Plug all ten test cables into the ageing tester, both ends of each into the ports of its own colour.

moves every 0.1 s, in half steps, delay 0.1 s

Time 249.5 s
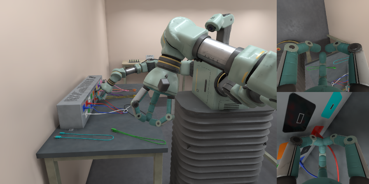C518 R425613558437578497577563507000t500493631i507503631m493503631e529553577 L509558353465593485415462464013t500514632i512493632m488493633e580529320

R518494501t500491502i509506502m491506502
R518486501t500496501i505503502m495503502
R518478500i501501500m499501500
R518462501
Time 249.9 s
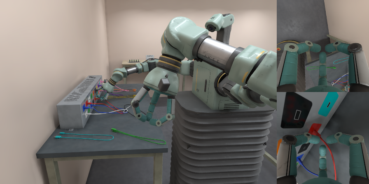C518 R428612558437578497577563506019t500483633i515509633m485509633e532552580 L509558353465593485415462464013t500514632i512493632m488493633e580529320

R522444499
R528426496500492500500
R537422491500482500500t500503500i498498500m502498500
R546428483500470498500t500505498i495496497m505497497
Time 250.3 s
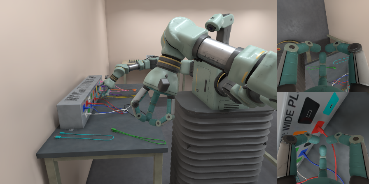C518 R431603558437578496577563508018t500483633i515509632m485509632e534549582 L509558353465593485415462464013t500514632i512493632m488493633e580529320

R553444474500460498500t500502500i498499500m502499500
R558462466500454498500t500505497i493496496m507496496
R561480459500452498500t500499501i501501502m499500502
R560492455500452498500
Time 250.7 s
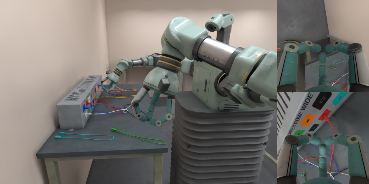C518 R440594553441578482574562526007t500488631i510506630m490506630e541545587 L509558353465593485415462464013t500514632i512493632m488493633e580529320

R560500451499452496500
R560506451499452496500
R558508452502452498500
R558510452502452498500
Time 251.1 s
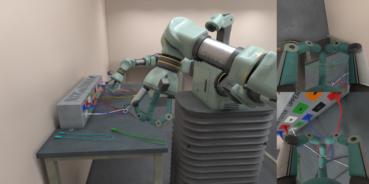C518 R451595543451580464563561548012t500486633i512507633m488507633e546546591 L509558353465593485415462464013t500514632i512493632m488493633e580529320

R558510452502452498500
R558510452500452498500e500498500
R558510452500452498500e500500500
R558508452502452498500
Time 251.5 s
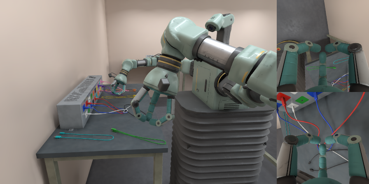C518 R461597535463580453548560564012t500486633i512507633m488507633e547546592 L509558353465593485415462464013t500514632i512493632m488493633e580528320

R560510451502452498500
R558508450502452498500
R558510450502452498500
R558510450502452500500
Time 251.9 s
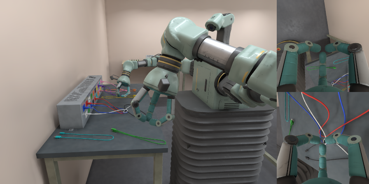C518 R470599527477581446531558575012t500486633i512507633m488507633e547547592 L509558353465593485415462464013t500514632i512493632m488493633e580528320

R558510450502452500500
R558508452502452500500
R558508450502452498500
R558510450502452498500
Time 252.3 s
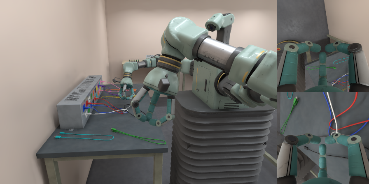C518 R480601518493582443508557582012t500486633i512507633m488507633e544547590 L509558353465593485415462464013t500514632i512493632m488493633e580528320

R557510448502452500500
R558510450502452500500
R558510450502452500500
R556512452502452500500
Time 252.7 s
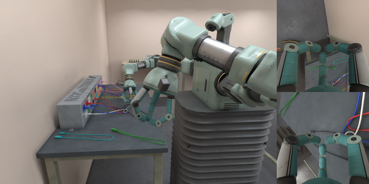C518 R490603509509583445485556581012t500486633i512507633m488507633e540548587 L509558353465593485415462464013t500514632i512493632m488493633e580528320

R554516452502452500500
R550520455502452502500e458498461
R545524459502452502500
R538526466502452502500
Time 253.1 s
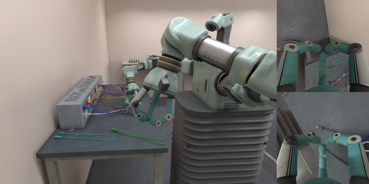C518 R500607501526584452460555573012t500486633i512507633m488507633e532548580 L509558353465593485415462464013t500514632i512493632m488493633e580528320

R529532476502454500500
R518536485502464500500
R511538492502474500500
R506528497
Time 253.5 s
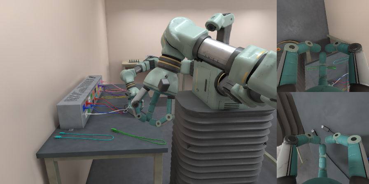C518 R504613497536584460444554563012t500486633i512507633m488507633e527549574 L509558353465593486415462464013t500514632i512493632m488493633e580528320

hold
hold
hold
R499504492500494502500
R498508482503488506500
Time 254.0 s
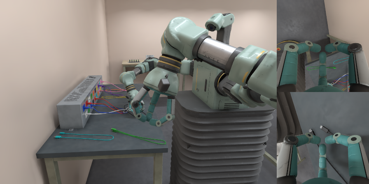C518 R504615497537584461442554561012t500486633i512507633m488507633e526550573 L509558353465593486415462464013t500514632i512493632m488493633e580528320

R497512476505484505500
R499512476507484507500
R500516486
R501520494
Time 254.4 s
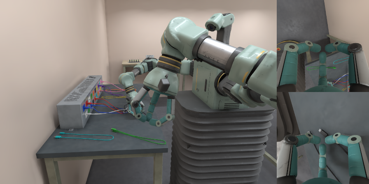C518 R504618493538587467435550558012t500486633i512507633m488507633e522550568 L509558353465593486415462464013t500514632i512493632m488493633e580528320

R502522500
R502524502
R502522502
R500518502t500504500i496498500m504498500
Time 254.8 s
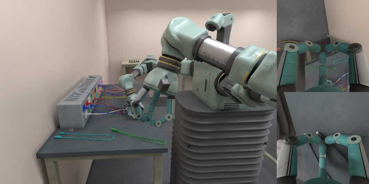C518 R504621493537587468434549557012t500486633i512507633m488507633e521552567 L509558353465593486415462464013t500514632i512493632m488493633e580528320

R500512502t500505500i495497500m505498500
R500508502t500505500m505498500
R500506502t500505500i495497500m505498500
R500506502t500505500i499500500m501500500
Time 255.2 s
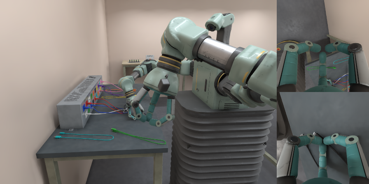C518 R503624493537587468434549557003t500490633i509504633m491504633e521553567 L509558353465593486415462464013t500514632i512493632m488493633e580528320

hold
R501508504t500503498i494497496m506497496
Rt500510492i485491487m515492487
Rt500516486i477487477m523487477
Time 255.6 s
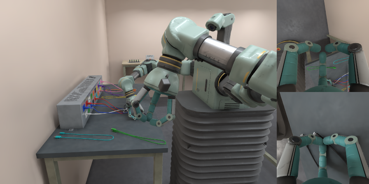C518 R503624493537587468434549557002t500492632i508504633m491504633e521554567 L509558353465593486415462464013t500514632i512493632m488493633e580528320

Rt500517485i476487475m524487475
Rt500517486
R504500501i477489476m524489476
R504498501
R504496501
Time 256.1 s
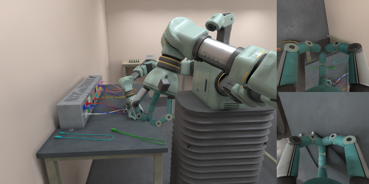C518 R503624493537587468434549557000t500494631i507502632m493502632e521553567 L509558353465593486415462464013t500514632i512493632m488493633e580528320

R504494501m524488476
Ri476488476
R502492502
R502490502
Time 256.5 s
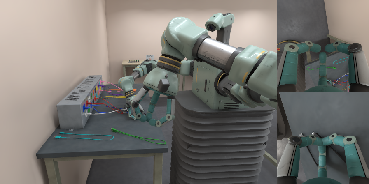C518 R503624493537587468434549557000t500494631i507502632m493502632e521553567 L509558353465593486415462464013t500514632i512493632m488493633e580528320

R502488500
R502482500
R502474500
R502468502
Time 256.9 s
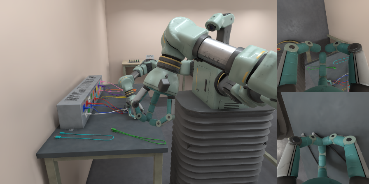C518 R503622493537587468434549557000t500494631i507502632m493502632e521553567 L509558353465593486415462464013t500514632i512493632m488493633e580528320

R502464502
R502468502
R502474502
hold
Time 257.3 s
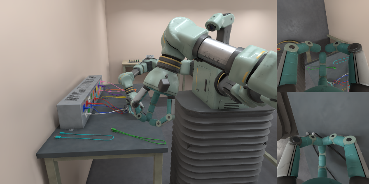C518 R503617493537587468434549557000t500494631i507502632m493502632e522549568 L509558353465593486415462464013t500514632i512493632m488493633e580528320

hold
hold
hold
R502506502
R502518502
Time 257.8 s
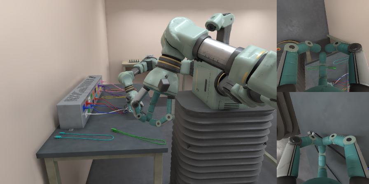C518 R503616493537587468434549557000t500494631i507502632m493502632e522549568 L509558353465593486415462464013t500514632i512493632m488493633e580528320

R502530500
R500534500
R500530500
R502524502
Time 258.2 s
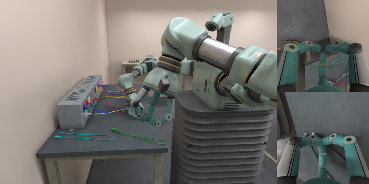C518 R503620493537587468434549557000t500494631i507502632m493502632e521551568 L509558353465593486415462464013t500514632i512493632m488493633e580528320

R502514502t500511490i483492483m518492483
Rt500499497i496499494m505499494
Rt500491501i506505500m494505500
R502496502t500495502i504504501m497504501
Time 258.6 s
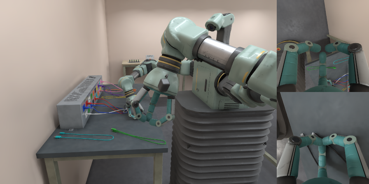C518 R503623493537587468434549557001t500491630i508503631m492503631e521553567 L509558353465593486415462464013t500514632i512493632m488493633e580528320

R502486502t500494502i506506502m494506502
R502476502i503503502m497503502
R501468510t500498500
R502466516
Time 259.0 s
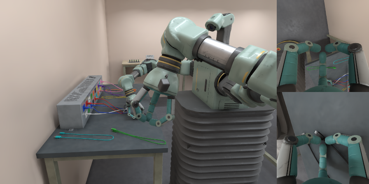C518 R503620494537587468434549557013t500486632i512508633m488508633e522552568 L509558353465593486415462464013t500514632i512493632m488493633e580528320

R502466518m500499500
R504470514i500499500
R503480510
hold
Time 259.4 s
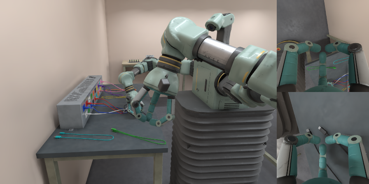C518 R503616496537587468434549557013t500485632i513507633m487507633e523549570 L509558353465593486415462464013t500514632i512493632m488493633e580528320

hold
hold
R501510492e490504489
R504522483e488508484
R503534481500502500500
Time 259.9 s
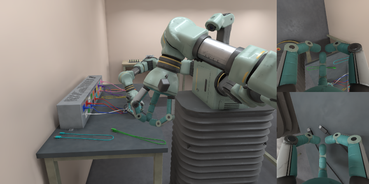C518 R503616496537587468434549557013t500485632i513507633m487507633e522549569 L509558353465593486415462464013t500514632i512493632m488493633e580528320

R504536485
R503534492
R503526495t500504500i496498500m504498500
R502518500t500505500i495498500m505498500
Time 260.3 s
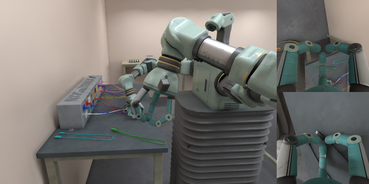C518 R503622493537587468435549558013t500485632i513507633m487507633e521552568 L509558353465593486415462464013t500514632i512493632m488493633e580528320

R500510502i495498500m505497500
R501508504t500504500i495498500m505498500
R501506504t500504500i495498500m505498500
R501508504t500505500i500501500m501501500
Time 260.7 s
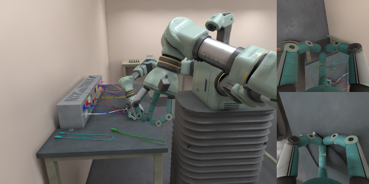C518 R503624493537587468435549558003t500490632i509504633m492504633e521553567 L509558353465593486415462464013t500514632i512493632m488493633e580528320

R501508504
Rt500505500
Rt500505500
hold
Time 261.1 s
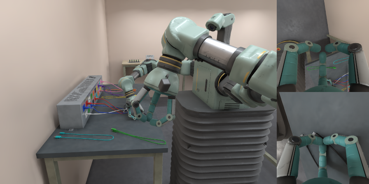C518 R503624493537587467435549558002t500492633i509505633m492505633e521553567 L509558353465593486415462464013t500514632i512493632m488493633e580528320

Rt500501500i499499500m502499499
R503504504t500506495i489494492m511494492
R503502504t500513489i481490483m520489482
R504498501t500518484i476487475m525487474
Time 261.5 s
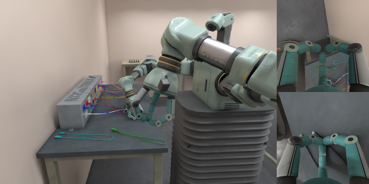C518 R503624493537587468435549558000t500494632i508504632m493503632e521553567 L509558353465593486415462464013t500514632i512493632m488493633e580528320

R504496501m523487475
hold
R502494502m524488476
R502490502
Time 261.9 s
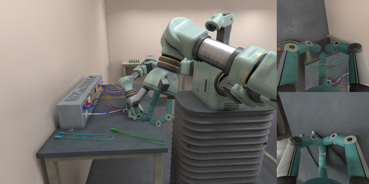C518 R503624493537587468435549558000t500495631i507503632m493503632e521553567 L509558353465593486415462464013t500514632i512493632m488493633e580528320

R502488502
R502482502
R502474502
R500466502
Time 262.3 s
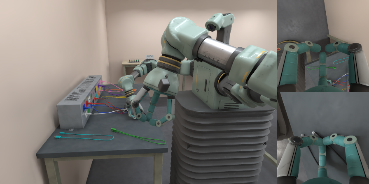C518 R503622493537587468435549558000t500495631i507503632m493503632e521552568 L509558353465593486415462464013t500514632i512493632m488493633e580528320

R502464502
R502468502
R502474500
hold
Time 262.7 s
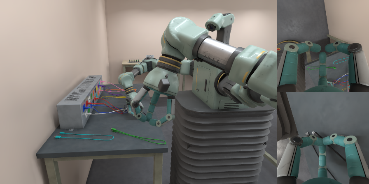C518 R503617493537587468435549558000t500495631i507503632m493503632e522549568 L509558353465593486415462464013t500514632i512493632m488493633e580528320

R502492500
hold
hold
R500482500498510500500
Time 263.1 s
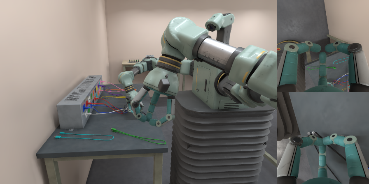C518 R503615493537587468435549558000t500495631i507503632m493503632e522549568 L509558353465593486415462464013t500514632i512493632m488493633e580528320

R497466496498520500500
R493448495498532500500
R491440493500540498500
R483434496500546498500
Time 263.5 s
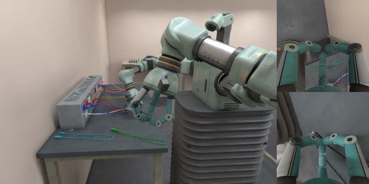C518 R502610492533587463442550565000t500495631i507503632m493503632e524546571 L509558353465593486415462464013t500514632i512493632m488493633e580528320

R474434500498548498500
R464438505498548500500
R457444510498546500500
R450454515498546500500
